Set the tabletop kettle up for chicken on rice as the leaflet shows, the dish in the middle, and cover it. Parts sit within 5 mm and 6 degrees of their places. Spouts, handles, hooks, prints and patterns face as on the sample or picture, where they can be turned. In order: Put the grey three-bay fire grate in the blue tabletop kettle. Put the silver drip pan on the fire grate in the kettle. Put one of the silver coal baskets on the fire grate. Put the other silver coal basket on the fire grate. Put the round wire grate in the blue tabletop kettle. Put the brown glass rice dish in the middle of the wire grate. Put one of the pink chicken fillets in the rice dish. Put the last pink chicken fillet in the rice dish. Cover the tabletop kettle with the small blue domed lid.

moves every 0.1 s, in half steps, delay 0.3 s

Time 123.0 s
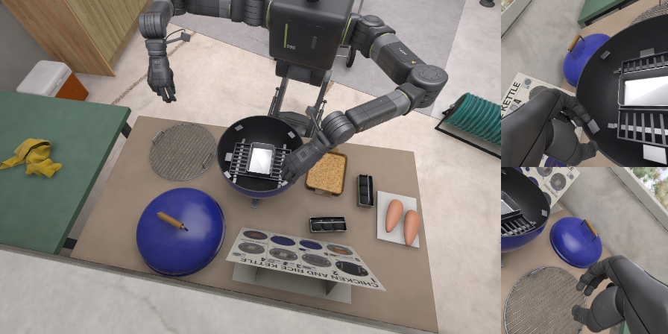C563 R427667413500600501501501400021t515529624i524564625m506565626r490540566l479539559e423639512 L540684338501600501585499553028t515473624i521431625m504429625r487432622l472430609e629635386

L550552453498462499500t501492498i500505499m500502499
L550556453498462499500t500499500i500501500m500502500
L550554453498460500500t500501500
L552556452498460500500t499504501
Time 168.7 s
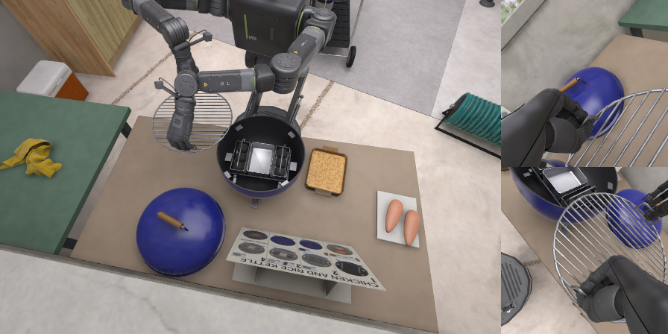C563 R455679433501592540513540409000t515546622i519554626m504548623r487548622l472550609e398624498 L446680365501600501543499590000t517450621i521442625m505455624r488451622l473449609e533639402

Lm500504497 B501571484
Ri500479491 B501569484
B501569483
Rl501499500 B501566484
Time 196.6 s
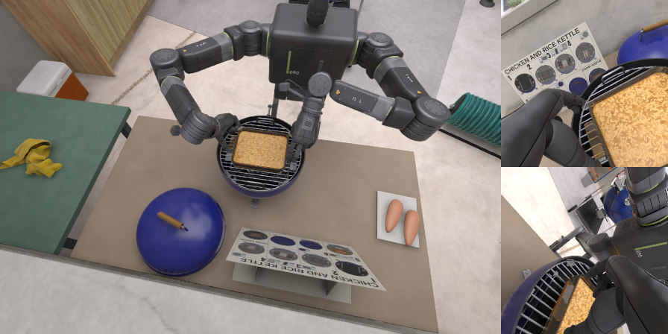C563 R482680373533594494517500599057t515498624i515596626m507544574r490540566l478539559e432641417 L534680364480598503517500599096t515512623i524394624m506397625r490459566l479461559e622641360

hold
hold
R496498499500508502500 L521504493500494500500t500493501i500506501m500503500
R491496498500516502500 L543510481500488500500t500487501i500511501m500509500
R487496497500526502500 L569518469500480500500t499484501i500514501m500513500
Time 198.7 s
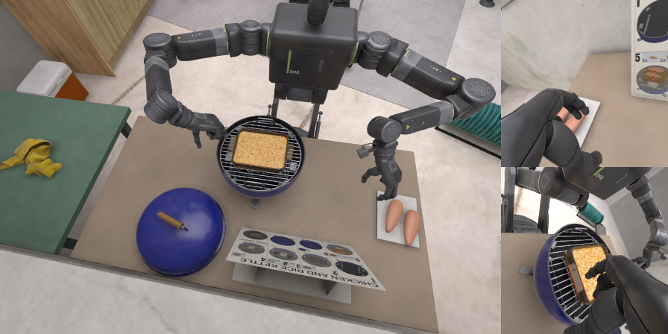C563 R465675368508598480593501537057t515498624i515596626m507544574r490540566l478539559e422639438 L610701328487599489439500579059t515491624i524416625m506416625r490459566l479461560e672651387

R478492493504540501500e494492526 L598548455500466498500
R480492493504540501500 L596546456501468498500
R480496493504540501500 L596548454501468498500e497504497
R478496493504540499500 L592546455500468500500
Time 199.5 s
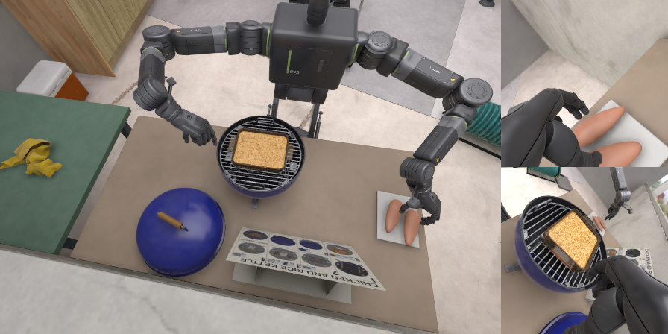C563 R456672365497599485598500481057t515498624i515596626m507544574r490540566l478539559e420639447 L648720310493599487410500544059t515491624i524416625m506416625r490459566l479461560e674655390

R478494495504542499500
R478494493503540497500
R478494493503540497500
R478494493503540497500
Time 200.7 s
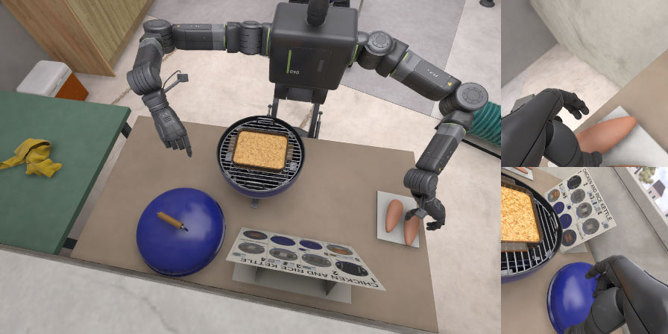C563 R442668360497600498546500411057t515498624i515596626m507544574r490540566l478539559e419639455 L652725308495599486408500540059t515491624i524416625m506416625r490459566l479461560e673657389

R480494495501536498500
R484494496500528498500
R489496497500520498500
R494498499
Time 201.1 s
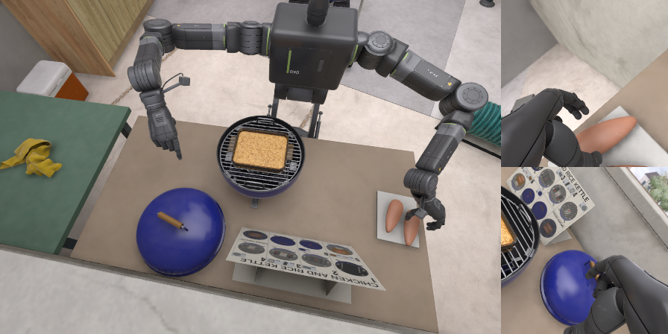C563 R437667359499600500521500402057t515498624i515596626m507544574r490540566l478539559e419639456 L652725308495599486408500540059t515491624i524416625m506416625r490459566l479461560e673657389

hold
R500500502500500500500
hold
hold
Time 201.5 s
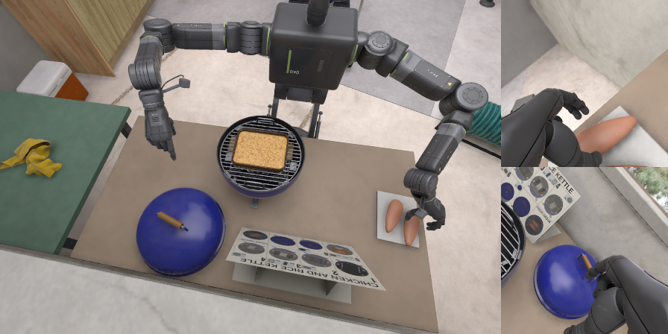C563 R436667358500600500515500401057t515498624i515596626m507544574r490540566l478539559e419639456 L652725308495599486408500540059t515491624i524416625m506416625r490459566l479461560e673657389

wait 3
L498500500
hold
hold
L500500500
R500500500
L500510500
L500524500500500502500
L502538500
L502540500
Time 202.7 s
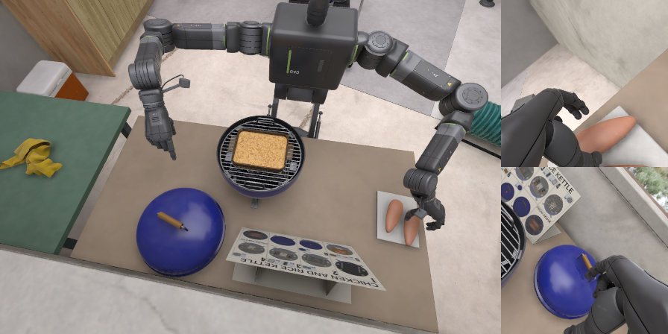C563 R436667358500600500515500401057t515498624i515596626m507544574r490540566l478539559e419639456 L652725308495599486408500540059t515491624i524416625m506416625r490459566l479461560e673658389

L500536500
L500530500
L500520502
L500510502
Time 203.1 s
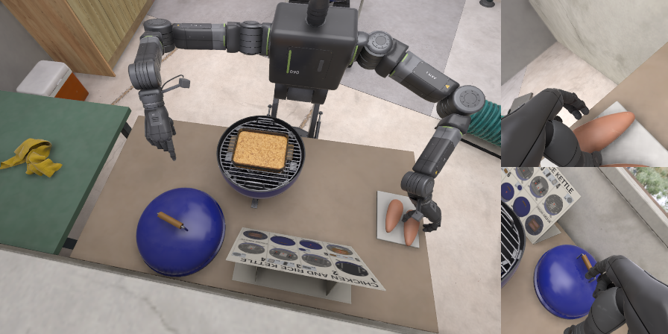C563 R436667358500600500515500401057t515498624i515596626m507544574r490540566l478539559e419639456 L652732307494599486408499540059t515491624i524416625m506416625r490459566l479461560e671660388

hold
hold
hold
Lt500494500i500506500m500505500
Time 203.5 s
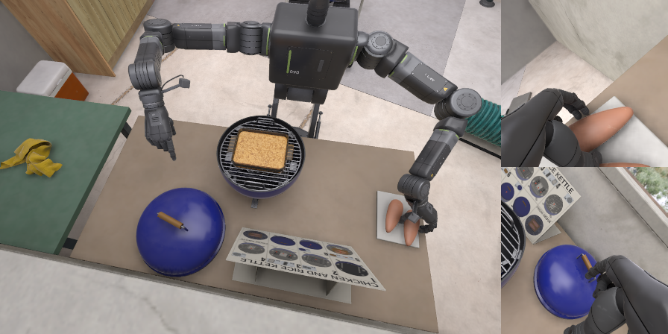C563 R436667358500600500515500401057t515498624i515596626m507544574r490540566l478539559e419639456 L652736308494599486408500540059t515491624i524416625m506416625r490459566l479461560e671662388

Lt500488500i500511500m500511500
Lt500488500i500512500m500512500
Lt500494500i500505500m500507500
Lt500498500i500500499m500501500l500500499
Lt501493499i499502499m500503499r500500498l500500498
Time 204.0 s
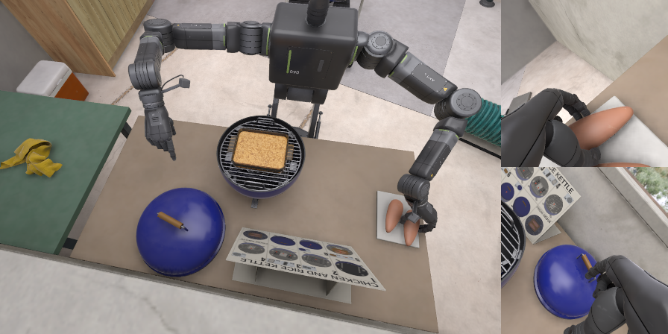C563 R436667358500600500515500401057t515498624i515596626m507544574r490540566l478539559e419639456 L652736308494599486408500540046t515485625i524424626m506422626r490459566l479461560e671661388

Lt501488498i499504499m500505498r500500497l501500497
hold
Lt500488498i500507499m500507498r500500497l501499497
Lr500500497
Ll500500498
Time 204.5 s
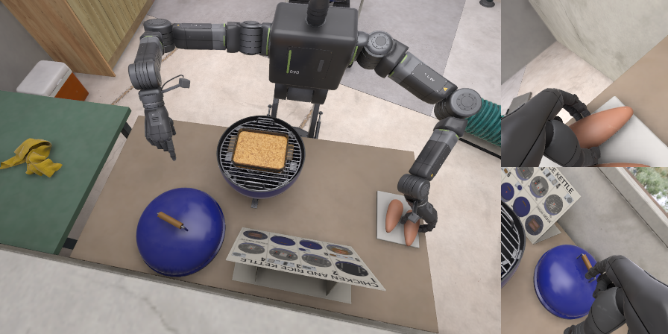C563 R436667358500600500515500401057t515498624i515596626m507544574r490540566l478539559e419639456 L652736308494599486408500540045t515483624i523424625m506422625r491460564l479461557e671661388

Lr499500497l500500498
hold
L498498500m500507499r500500497l500499498
L500492500
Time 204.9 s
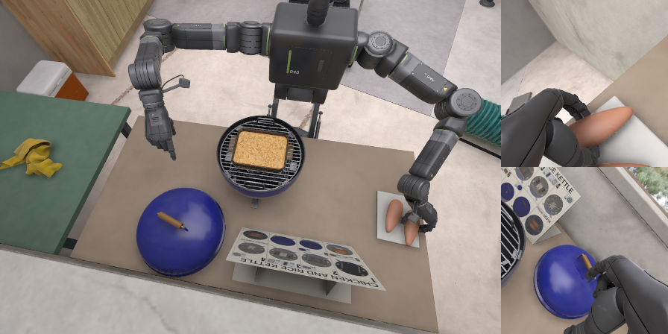C563 R436667358500600500515500401057t515498624i515596626m507544574r490540566l478539559e419639456 L652736308494599486408500540044t515483624i524425625m506422625r490460560l479460554e671661388

L500484500
L500478500t501489498r500499498l500499498
L500480500
L500486502
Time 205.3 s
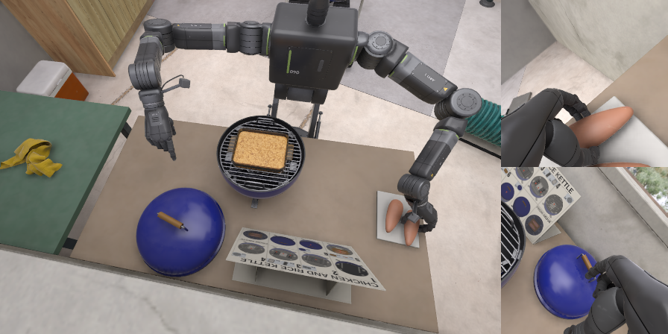C563 R436667358500600500515500401057t515498624i515596626m507544574r490540566l478539559e419639456 L652735307494599486408500540044t515483624i524425625m506423625r490460558l479459553e671661388

Lr499498499
hold
hold
L498482500
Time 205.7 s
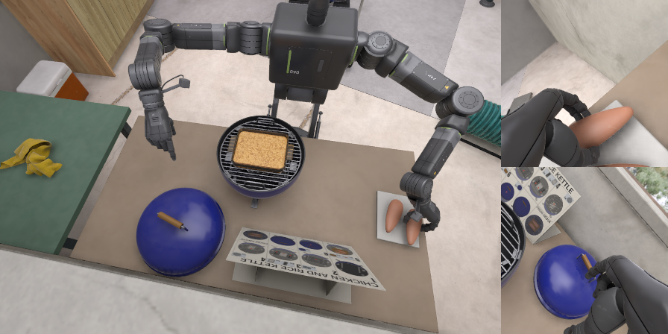C563 R436667358500600500515500401057t515498624i515596626m507544574r490540566l478539559e419639456 L652732308494599486408500540044t515483624i524425625m506423625r490458556l478459551e672660388

L491466504e504482501
L471446515500508500500
L451438526500516500500
L430436536500522500500
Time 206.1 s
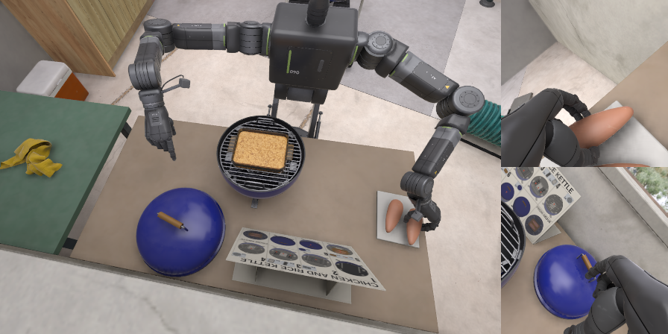C563 R436667358500600500515500401057t515498624i515596626m507544574r490540566l478539559e419639456 L651728308494599486408500540044t515483624i524425625m506423625r490457556l478459551e672659389

L419438540500524500500
L414440544502526500500
L412440544502526501500t502488499
L412440544502526501500e493480489
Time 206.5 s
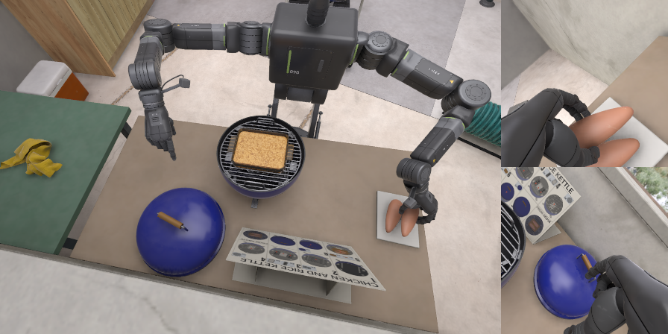C563 R436667358500600500515500401057t515498624i515596626m507544574r490540566l478539559e419639456 L639716314492599487414500551044t515483624i524425625m506423625r490457556l478459551e674655391

L414440544500526500500e488480484
L414440544500526500500e482478478
L414442544502526500500
L412440544502526500500
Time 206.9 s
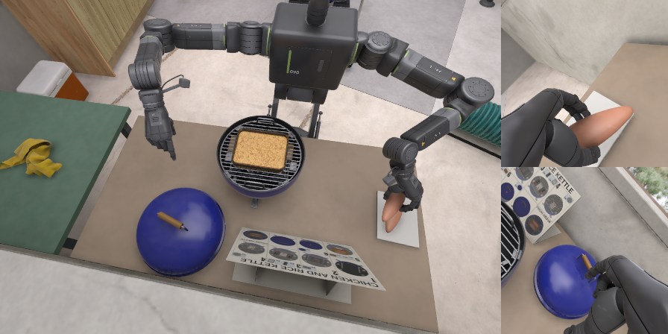C563 R436667358500600500515500401057t515498624i515596626m507544574r490540566l478539559e419638456 L619703324490599489426500568044t516483625i524425625m506423625r490457556l478459551e673652389

L412438542502526500500
L414440544502526501500
L414442544500526502500
L412442544500526500500e449470459
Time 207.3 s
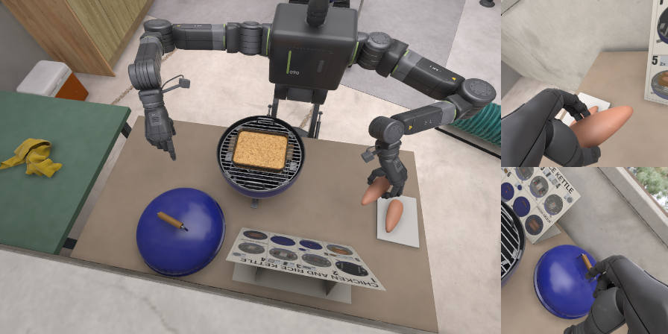C563 R436667358500600500515500401057t515498624i515596626m507544574r490540566l478539559e419639456 L603692332489599491438500579044t516483625i524425625m506423625r490457556l478459551e668648382

L410448545500526500500e442464459
L406462546502526500500e437452460
L403478549502526500500e429446462
L399490550500528500500e425446465
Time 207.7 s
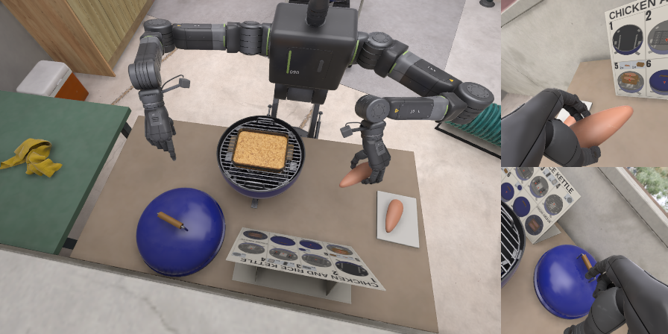C563 R436667358500600500515500401057t515498624i515596626m507544574r490540566l478539559e419638456 L585681341487599494453500588044t516483625i524425625m506423625r490457556l478459551e658642374

L399496551500526502500e420464466
L399500551502526501500e410466470
L399498550502526500500e407462475
L399498550500526500500t500488498i499505500m500507498e403468481
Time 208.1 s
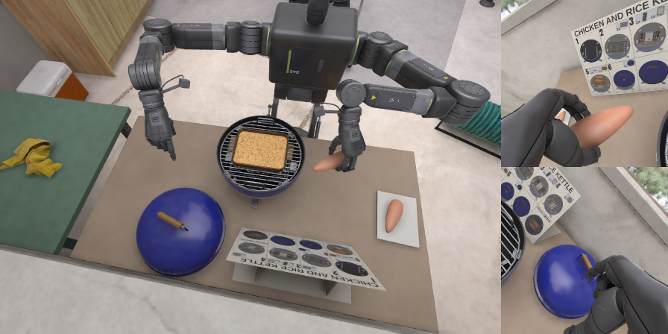C563 R436667358500600500515500401057t515498624i515596626m507544574r490540566l478539559e419639456 L562678352487599497473499596044t516483625i524425625m506423625r490457556l478459551e642633367

L399498551500526500500e401482483
Re500496502 L401500551500526500500e402490487
L399500550500526502500e402490495
L397498550500526502500
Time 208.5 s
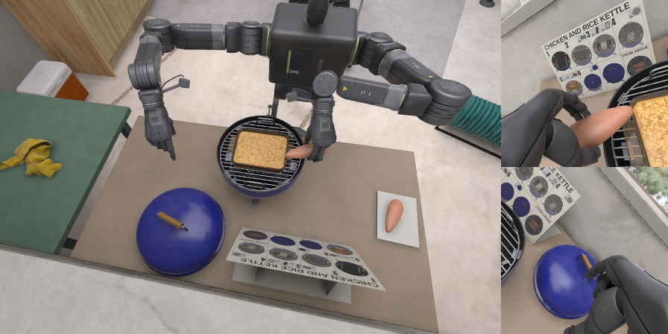C563 R436667358500600500515500401057t515498624i515596626m507544574r490540566l478539559e419639456 L544678361487599499488499599044t516483625i524425626m506423625r490457556l478459551e623627362

L401502551500526500500
L411504547500524500500
L423508539500522502500
L448520525500514502500
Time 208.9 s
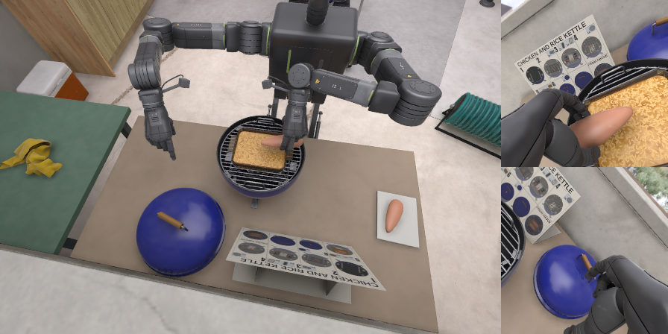C563 R436667358500600500515500401057t515498624i515596626m507544574r490540566l478539559e419638456 L523678371488599502506499600044t516483624i524425626m506423625r490457556l478459551e603626362

L474528512
L495520503
hold
L502500501
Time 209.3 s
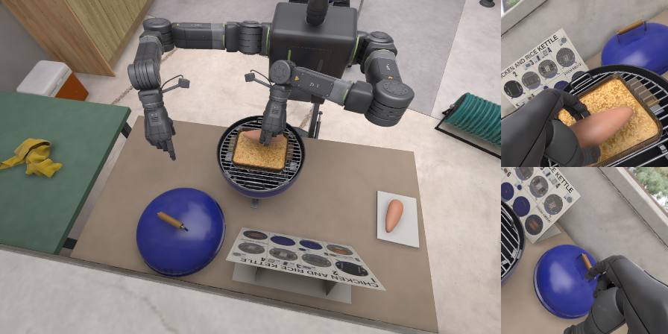C563 R436667358500600500515500401057t515498624i515596626m507544574r490540566l478539559e419638456 L511683376488599504517499599044t516483624i524425626m506423625r490457556l478459551e592628363

hold
hold
hold
L504498501t499488498i500505499
L506498501
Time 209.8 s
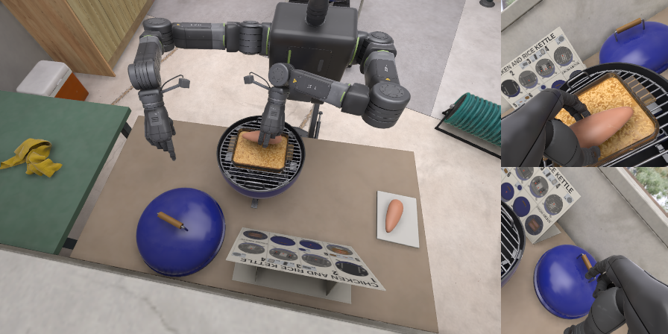C563 R436667358500600500515500401057t515498624i515596626m507544574r490540566l478539559e419638456 L511683377488599504517499599044t516483624i524425626m506423625r490457556l478459551e591629363

hold
L504498499
hold
hold
L501502498512502497500
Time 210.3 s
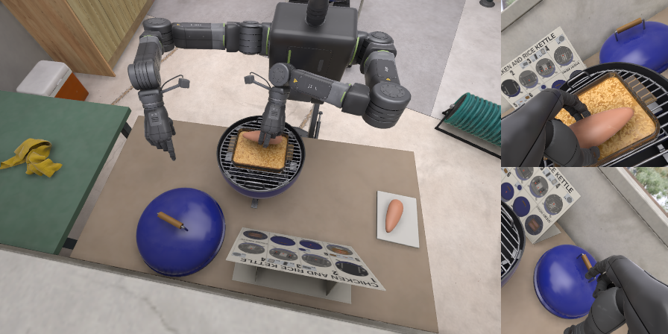C563 R436667358500600500515500401057t515498624i515596626m507544574r490540566l478539559e419638456 L512683377488599503517499599044t514483624i524426625m506423625r490457556l478459551e592629362

L501506494524502496500e513512495
L500512492524500496500
L501516496516500496500
L502520500508500498500
L502520501t502488498
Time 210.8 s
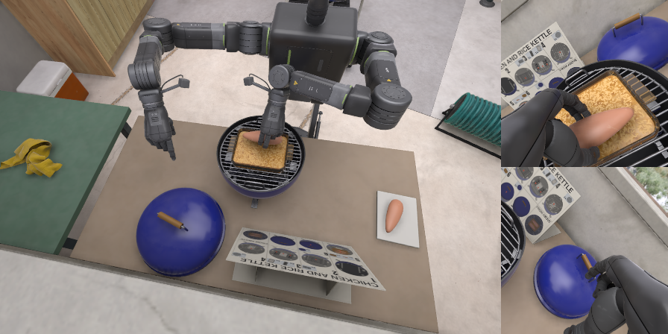C563 R436667358500600500515500401057t515498624i515596626m507544574r490540566l478539559e419638456 L511684376490599513517489598044t514483624i524426625m506423625r490457556l478459551e594631362

L502514500
hold
hold
hold
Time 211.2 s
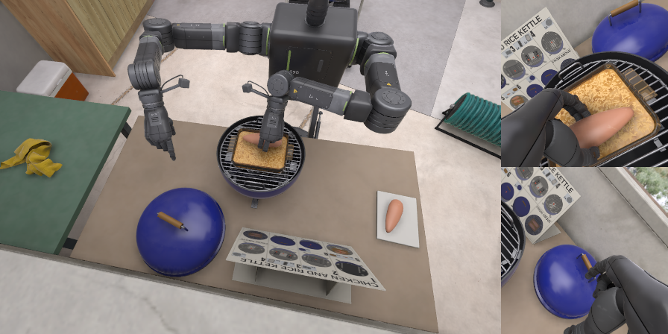C563 R436667358500600500515500401057t515498624i515596626m507544574r490540566l478539559e419638456 L511688376491598518517483597044t515483624i524425625m506423625r490457556l478459551e594634361

L502500501t500494499i500502500m500503499
Lt499500500i500501500m500501500
Lt500501500i500499500m500499500
Lt500501500i500498500m500498500
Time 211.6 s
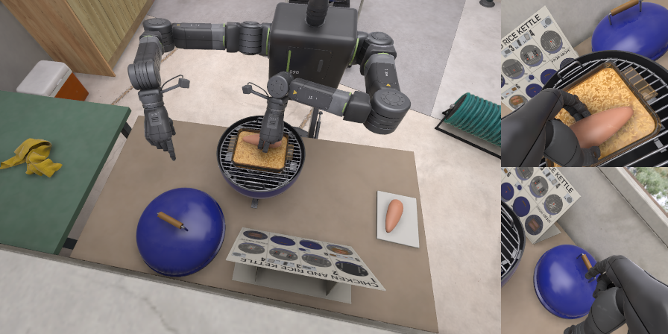C563 R436667358500600500515500401057t515498624i515596626m507544574r490540566l478539559e419638456 L511688376491598518517483597045t515484624i524425626m506423625r490457556l478459551e594634361

Lt500501500i500497500m500497500
Li500498500m500498500
L502496500
L502488500
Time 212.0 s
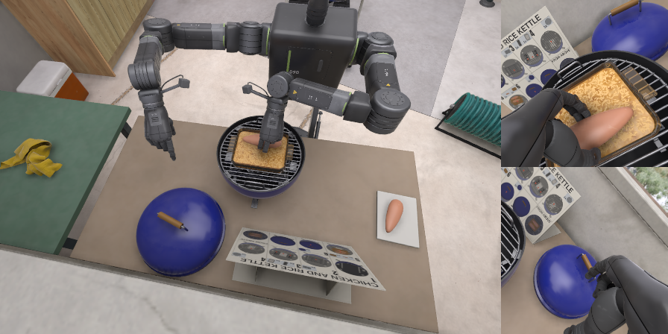C563 R436667358500600500515500401057t515498624i515596626m507544574r490540566l478539559e419638456 L511688376491598518517484597048t515486624i524423626m506422625r490457556l478459551e594634361

L502478501i500499500r500501502l500501501
L502472501t500499500r501503503l501503503
L502462501r500502506l501502505
L504448499r500501504
